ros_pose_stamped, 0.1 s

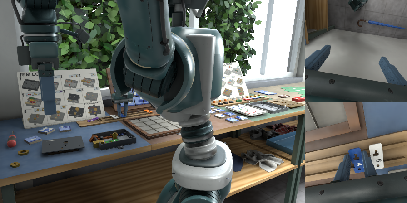R 408 -532 29, 0 0 -100, 70 71 0, 25. L 252 299 319, -1 -1 -100, -64 76 0, 110. Base. Camera -84 737 452, 24 -94 -25, -97 -25 2
right_pose: {position: {x: 0.4082, y: -0.5315, z: 0.0287}, orientation: {x: -0.381, y: -0.924, z: 0.000, w: 0.001}}
right_gripper: {position: 0.0253}
left_pose: {position: {x: 0.2518, y: 0.2993, z: 0.3191}, orientation: {x: 0.343, y: -0.939, z: 0.002, w: 0.006}}
left_gripper: {position: 0.1100}
base: {forward: 0.0000, left: 0.0000, turn_left: 0.000}

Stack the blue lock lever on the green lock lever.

right_pose: {position: {x: 0.4082, y: -0.5315, z: 0.0367}, orientation: {x: -0.381, y: -0.925, z: 0.000, w: 0.000}}
right_gripper: {position: 0.0003}
